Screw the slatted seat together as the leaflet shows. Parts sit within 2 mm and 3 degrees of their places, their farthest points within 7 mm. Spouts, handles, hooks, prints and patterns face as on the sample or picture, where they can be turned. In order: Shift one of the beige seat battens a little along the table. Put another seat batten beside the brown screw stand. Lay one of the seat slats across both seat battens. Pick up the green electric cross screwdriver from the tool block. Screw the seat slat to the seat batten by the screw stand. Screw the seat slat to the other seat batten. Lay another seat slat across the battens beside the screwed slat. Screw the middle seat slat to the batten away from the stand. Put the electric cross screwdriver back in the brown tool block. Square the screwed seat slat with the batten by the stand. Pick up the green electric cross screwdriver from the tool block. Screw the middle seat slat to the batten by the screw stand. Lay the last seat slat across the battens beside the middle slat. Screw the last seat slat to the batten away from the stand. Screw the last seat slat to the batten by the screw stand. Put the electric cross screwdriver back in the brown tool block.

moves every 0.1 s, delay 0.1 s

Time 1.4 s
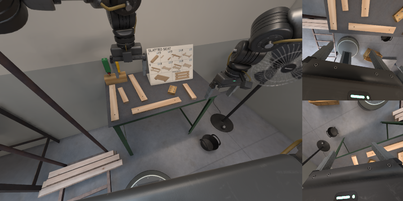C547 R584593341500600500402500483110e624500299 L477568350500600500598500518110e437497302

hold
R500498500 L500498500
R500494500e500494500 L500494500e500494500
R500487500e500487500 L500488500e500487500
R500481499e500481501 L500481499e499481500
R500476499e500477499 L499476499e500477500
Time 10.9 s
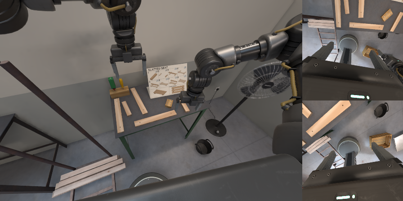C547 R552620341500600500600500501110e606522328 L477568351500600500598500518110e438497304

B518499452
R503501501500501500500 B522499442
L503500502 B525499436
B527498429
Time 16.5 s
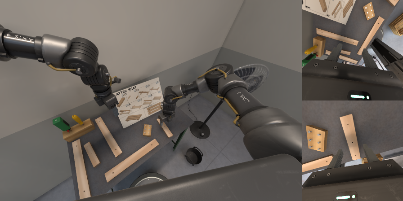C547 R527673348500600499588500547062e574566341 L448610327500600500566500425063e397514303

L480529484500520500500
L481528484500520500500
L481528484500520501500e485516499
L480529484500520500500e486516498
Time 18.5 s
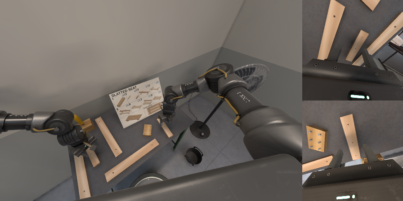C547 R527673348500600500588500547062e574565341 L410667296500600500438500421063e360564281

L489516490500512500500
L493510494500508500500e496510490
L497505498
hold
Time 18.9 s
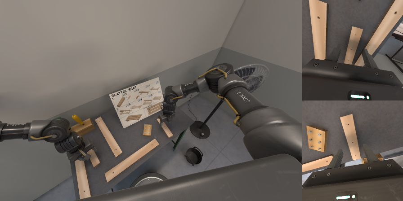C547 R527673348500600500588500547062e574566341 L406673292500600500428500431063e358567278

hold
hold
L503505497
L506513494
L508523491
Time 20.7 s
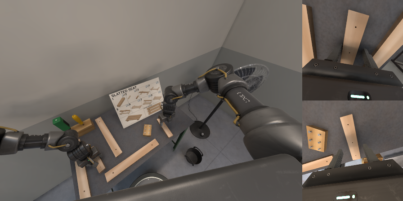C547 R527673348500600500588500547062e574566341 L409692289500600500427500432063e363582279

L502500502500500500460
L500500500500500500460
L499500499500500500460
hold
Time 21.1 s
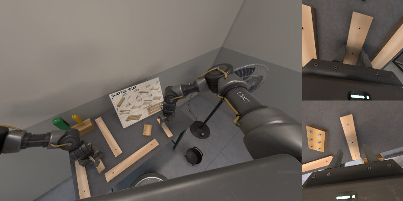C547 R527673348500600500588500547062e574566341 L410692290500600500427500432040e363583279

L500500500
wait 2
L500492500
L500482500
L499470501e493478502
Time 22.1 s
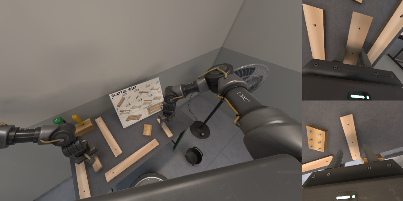C547 R527673348500600500588500547062e574566342 L408677292500600500423500437039e359571279

L482497524500518500500
L484507522500517500500
L487514518500515500500
L492519512501511500500
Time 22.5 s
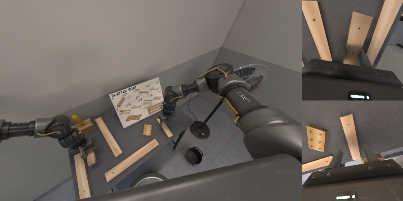C547 R527673348500600500588500547062e574566341 L402677301500600500410500457039e360569280

L495522507501506500500
L498524503
L499525501
L500521500
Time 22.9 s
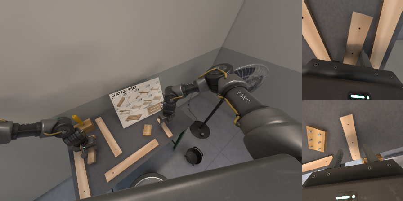C547 R527673348500600500588500547062e574566341 L400686304500600500407500464039e361575280

L500516499
L501509499
hold
hold
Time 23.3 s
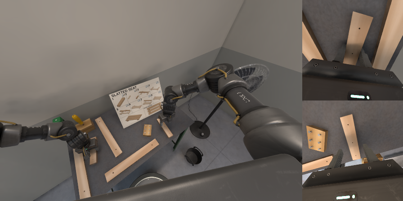C547 R527673348500600500588500547062e574566341 L400692303500600500407500464039e363578281

hold
L500501500500500500515
hold
hold
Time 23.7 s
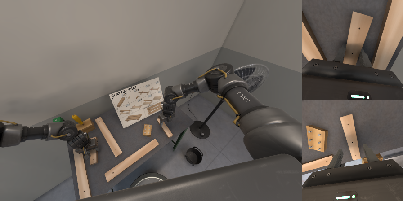C547 R527673348500600500588500547062e574566341 L400692304500600500407500465051e363578281

hold
R500500500
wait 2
R500507500
R501515500
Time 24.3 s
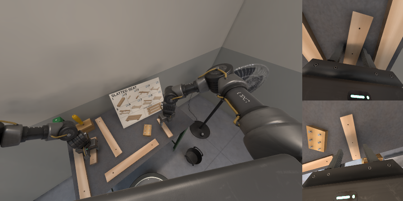C547 R527673348500600500588500547062e574566341 L400692303500600500407500464054e363578281

R501524500501500500500
R501530500
R500532500
R500529500
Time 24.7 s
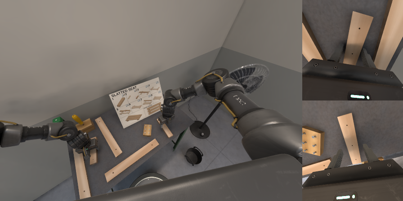C547 R527684348500600500588500547062e572574340 L400692303500600500407500464054e363578281

R500523500e498522494
R500516499e500518495
R500509499e503512496
Re501504499
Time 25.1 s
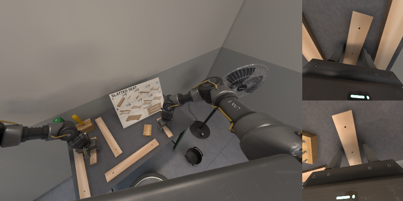C547 R527692348500600500588500547062e571581338 L400692303500600500407500464054e363578281

hold
R500499500
hold
hold
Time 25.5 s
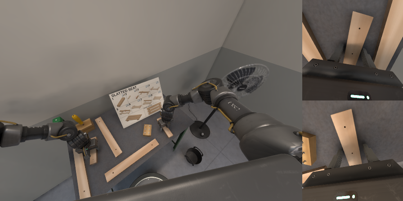C547 R527692348500600500588500547062e572581338 L400692303500600500407500464054e363578281

R501500500500500500460
R501500500500500500460
R500500500500500500460
R500500500500500500460
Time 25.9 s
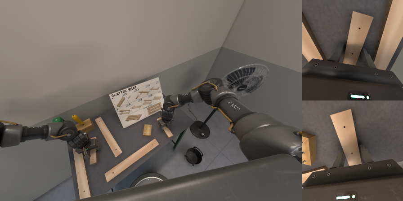C547 R527692348500600500588500547040e572581338 L400692303500600500407500464054e363578281

R500500500500500500490
R500500500500500500490
R500500500500500500490
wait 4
R500491500 L500492500e499492502
R499481500 L500483500
R496468499 L502472503
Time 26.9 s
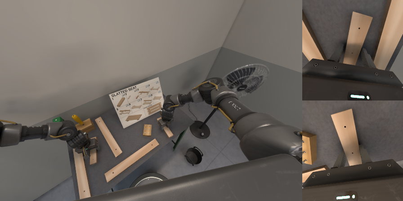C548 R527690348500600500588500547039e572581338 L400690303500600500407500464054e363577281

R489461496 L507466506500498500500
R473464492500501500500 L516468517500493500500
R458476487499502500500 L525475527499487500518
R448489484499503499500 L532482536499484500500
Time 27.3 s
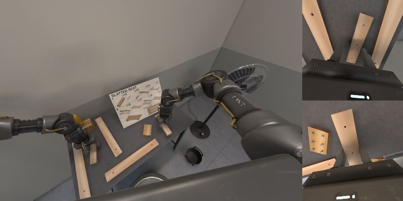C547 R520677346500600501589500546039e571572341 L404679308500600501409500459054e362570283

R444496485 L533485537499483500500
R442500484500502500500 L531487534500485500500e529495529
R444500483500502501500 L526489527500488500500e524494523
R443499482500503501500 L520491520501491500500
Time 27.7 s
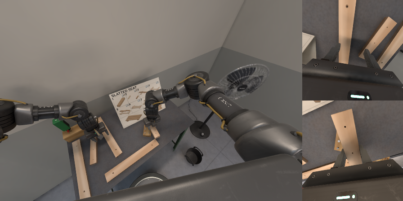C548 R496676338500600500590500543039e547575339 L418672323500600500421500439072e375568296

R444500483500503500500 L513494512500494500500
R445504483 L505497506
R449510484501502500500 L501500502
R461518488501502500500
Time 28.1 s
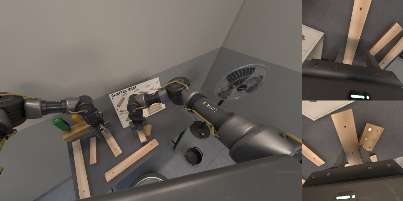C548 R474677332500600500592500540039e527578332 L421671326500600500424500434072e378567299

R476525493
R490525497
R498519499
R501510500
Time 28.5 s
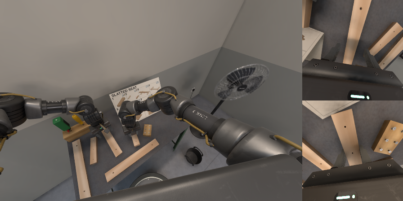C547 R468686330501600500592499539039e519585325 L421671326500600500424500435072e378567300

hold
hold
hold
hold
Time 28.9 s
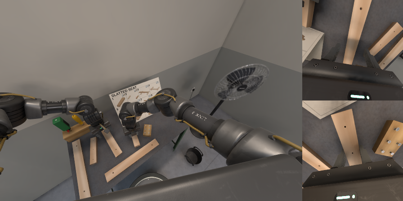C547 R468687330500600500592500539039e519585325 L421671326500600500424500435072e378567300

R501506501500503500500
R502512501500504500500
R501513500500503500500
R501510500
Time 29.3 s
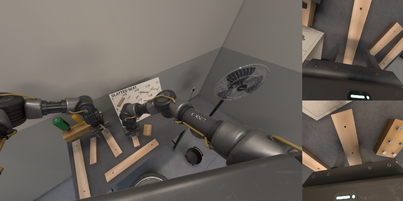C548 R468691330500600500593500536039e518588323 L421671326500600500424500435072e378567299

hold
hold
R500500500
hold
hold
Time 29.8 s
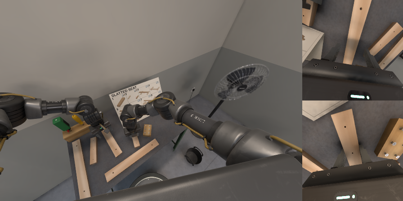C547 R468692330500600500594500535039e518589323 L421671326500600500424500435072e378567299

R500501500500500500515
hold
hold
hold
hold
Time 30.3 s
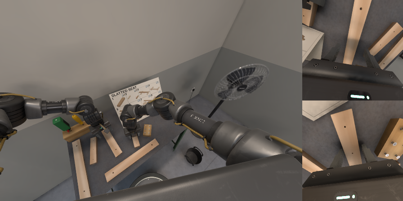C547 R468693330500600500593500535054e518589323 L421671326500600500424500435072e378567299

hold
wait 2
L495506505
L490514510
L485525514
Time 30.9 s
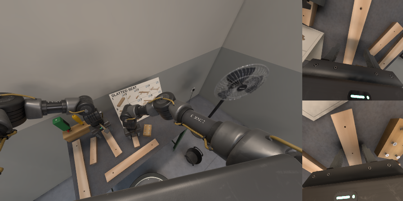C547 R468692330500600500593500535054e518589323 L420672327500600500424500435072e378568300

L484532515
L489535511501500500500
L495535505
L499529501
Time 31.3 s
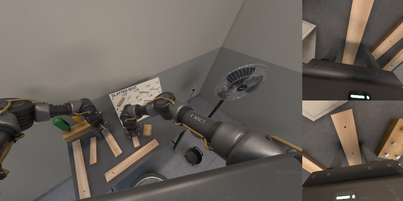C548 R468692330500600500594500535054e518589323 L415683332500600499424500435072e381575299

L500520500
L501510500
hold
hold
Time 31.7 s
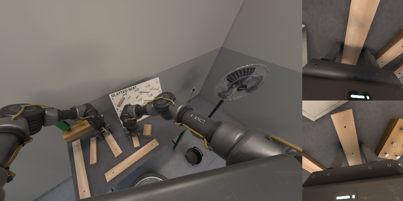C547 R468692330500600500594500535054e518589323 L415692332500600500424500435072e383581299

hold
L500500500500500500460
L500500500500500500460
L500500500500500500460
L500500500500500500460
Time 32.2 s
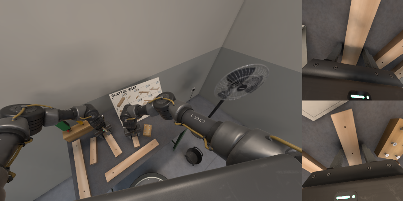C547 R468692330500600500594500535054e518589323 L415692332500600500424500435050e383581299

L500499500500500500490
L500499500500500500490
L500499500500500500490
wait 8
R501491499 L501489499
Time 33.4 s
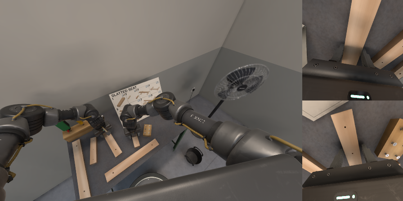C547 R468692330500600500594500535054e518589323 L415692332500600500424500435050e383581299

R502481499e505485509 L501478499e493483502
R506470498e512477516 L500464499e489473501
R514466493 L501454495
R530474486 L502446491
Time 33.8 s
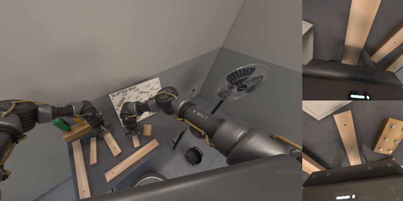C548 R470683329500600501594500535054e523582328 L415680332500600501424501435050e379572299

R544485480499500500500 L503441487
R552494476 L503441485
R553496476 L504440484e486462492
R553497476 L504441484e488459492
